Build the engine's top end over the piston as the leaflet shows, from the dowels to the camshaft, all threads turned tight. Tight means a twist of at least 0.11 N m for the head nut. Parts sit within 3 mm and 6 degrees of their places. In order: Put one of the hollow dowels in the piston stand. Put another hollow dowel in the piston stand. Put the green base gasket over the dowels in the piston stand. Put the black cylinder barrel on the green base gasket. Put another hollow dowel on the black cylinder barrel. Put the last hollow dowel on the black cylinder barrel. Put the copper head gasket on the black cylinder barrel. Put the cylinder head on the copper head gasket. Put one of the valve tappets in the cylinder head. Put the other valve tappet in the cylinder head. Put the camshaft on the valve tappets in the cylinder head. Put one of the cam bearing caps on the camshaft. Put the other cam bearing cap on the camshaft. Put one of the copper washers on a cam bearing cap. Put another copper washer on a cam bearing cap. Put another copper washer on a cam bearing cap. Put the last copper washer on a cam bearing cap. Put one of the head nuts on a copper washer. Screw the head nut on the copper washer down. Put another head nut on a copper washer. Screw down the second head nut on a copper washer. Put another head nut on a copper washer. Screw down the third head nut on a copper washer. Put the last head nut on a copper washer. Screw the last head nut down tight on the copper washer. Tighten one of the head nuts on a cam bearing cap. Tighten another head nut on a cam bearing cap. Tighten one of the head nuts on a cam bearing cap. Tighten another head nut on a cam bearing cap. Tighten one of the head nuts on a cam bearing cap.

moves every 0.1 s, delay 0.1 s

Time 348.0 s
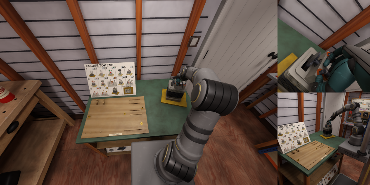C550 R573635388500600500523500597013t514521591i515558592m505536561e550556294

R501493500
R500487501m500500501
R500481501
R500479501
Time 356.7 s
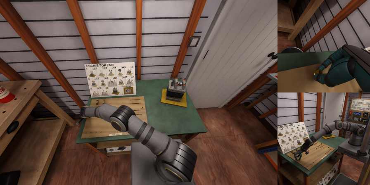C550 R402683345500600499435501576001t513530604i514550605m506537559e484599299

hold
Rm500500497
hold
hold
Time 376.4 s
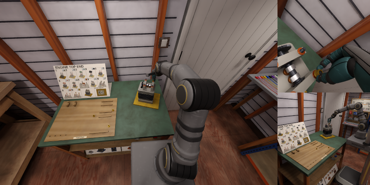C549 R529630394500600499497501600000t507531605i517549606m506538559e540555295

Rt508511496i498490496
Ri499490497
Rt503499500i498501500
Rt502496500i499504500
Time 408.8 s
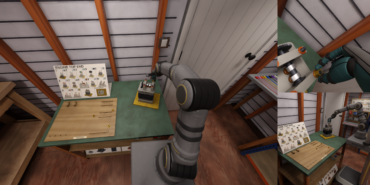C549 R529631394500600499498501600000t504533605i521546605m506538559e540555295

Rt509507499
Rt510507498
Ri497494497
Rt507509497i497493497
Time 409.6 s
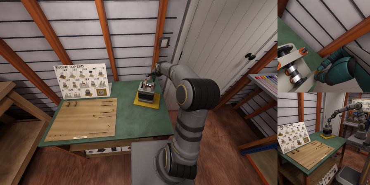C549 R530628391500600499496501600000t513531605i515548605m506538559e542552293

Rt500498500i498504500
Rt500495500i498506500
Rt499494500i499506500
Rt496496500i503503500
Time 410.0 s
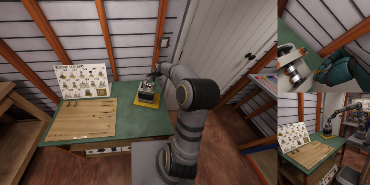C549 R530628391500600499496501600005t514528605i513553606m506538559e542552293

Rt491500500i507500500
Rt489504500i510497500
Rt490506500i508495500
Rt498507499i503493499
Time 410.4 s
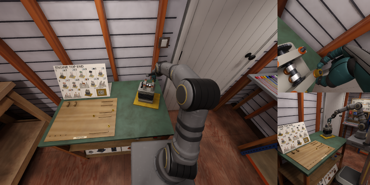C549 R529631394500600499497501600006t504527605i521553606m506538559e540555295

Rt505509499i498491499
Rt509511498i495489497
Rt509507499i495493498
Rt509506499
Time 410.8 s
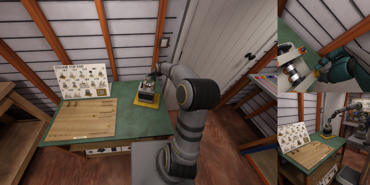C549 R529631394500600499498501600000t504533605i521546605m506538559e540555295

hold
Rt509507498i497494497
Rt510508497i497493497
hold
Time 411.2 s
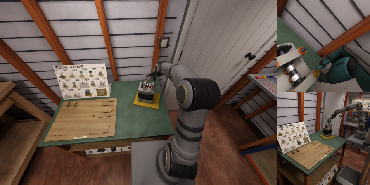C549 R529631394500600499497501600000t505532605i518548605m506538559e540555295

Rt510509497i497492497
R501500500t510510497i498491497
hold
Rt506499500i498501500
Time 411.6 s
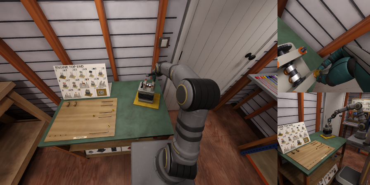C549 R529631394500600499497501600001t507530604i514550606m506538559e540555295

Rt506496500i499504500
Rt506495500i499505500
Rt501497500i501503500
Rt494499500i505501500
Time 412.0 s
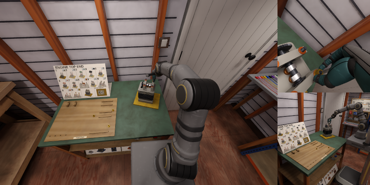C549 R529631394500600499497501600007t513526605i513554606m506538559e540555295

Rt490503500i509498500
Rt490505500i510495500
Rt495507500i506494499
Rt502508499i500492498
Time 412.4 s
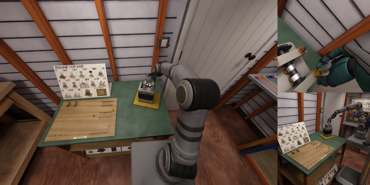C549 R529631394500600499498501600004t503528605i523552606m506538559e540555295

Rt507511498i495490497
Rt509511498i495489497
Rt509507499i496493498
Ri497494498
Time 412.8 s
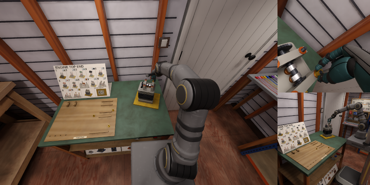C549 R529631393500600499497501600000t505533605i521545605m506538559e540555295

hold
Rt508508498
Ri498495498
Ri497495497
hold
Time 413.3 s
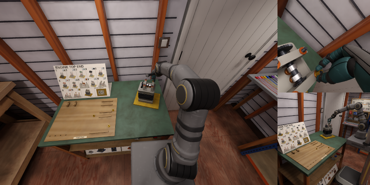C549 R530628391500600499496501600000t507531605i519546605m506538559e542552293

Rt508509497
hold
Rt504508497i500496498
Rt500501499i501502500
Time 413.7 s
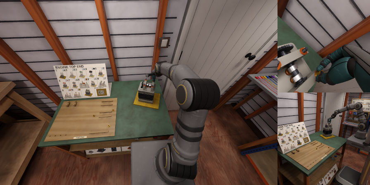C549 R530628391500600499496501600000t508530605i517547605m506538559e542552293

Rt498496500i502507501
Ri501506501
Rt501497500i499504501
Rt504497500i496503500
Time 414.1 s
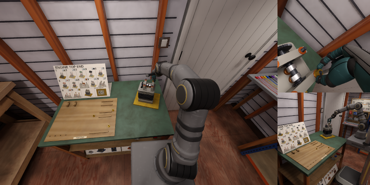C549 R529631394500600499497501600005t507528605i519552605m506538559e540555295

Rt505498500i494502500
Rt499500500i501500500
Rt501500500i499499500m500499502
Rt503499500i498499500m499499504
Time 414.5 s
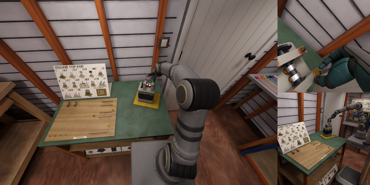C549 R529631394500600499498501600009t510525605i515555606m506538559e540555295

Rt503499500
R500495500t502500500i498499500m500500502
R500486500
R494480497t500497500i499503500
